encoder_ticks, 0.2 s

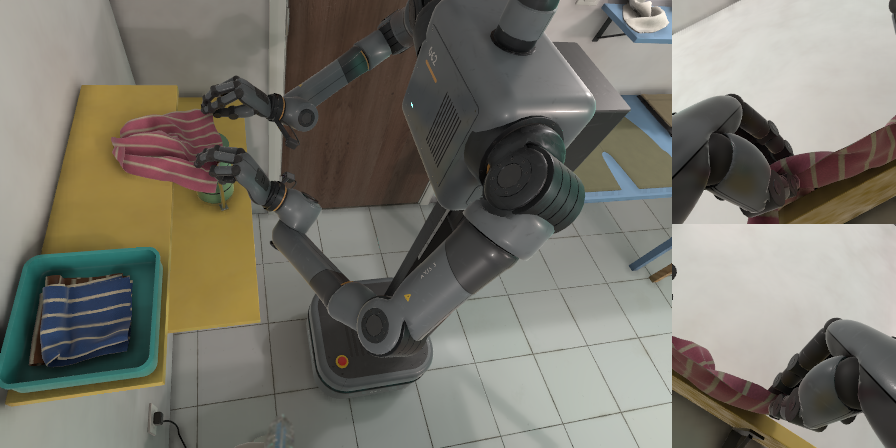R joints -13 53 -26 107 -112 -47 153, 518 -235 388, 96 9 -26, 25 3 97, 0, tips 15 39 124, 24 51 125, 6 50 125, -14 43 56. L joints 32 25 -75 83 -95 -73 129, 529 -77 386, 96 -27 -10, -10 3 -99, 1, tips 17 -39 122, 24 -58 124, 6 -56 123, -13 -42 57. Torso joints 851. Base. Camera 456 503 1026, -21 -53 -82, -97 18 14
1895,2655,1757,3262,770,1509,3785,0,15,39,124,24,51,125,6,50,125,-14,43,56,2408,2334,1189,2989,961,1222,3518,1,17,-39,122,24,-58,124,6,-56,123,-13,-42,57,851,0,0,2048

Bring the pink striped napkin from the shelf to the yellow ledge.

1895,2654,1758,3263,770,1509,3785,0,21,72,109,22,32,116,6,35,116,-14,43,56,2404,2340,1192,3002,963,1220,3508,4,17,-38,123,25,-57,124,6,-56,123,-14,-41,61,851,0,0,2048
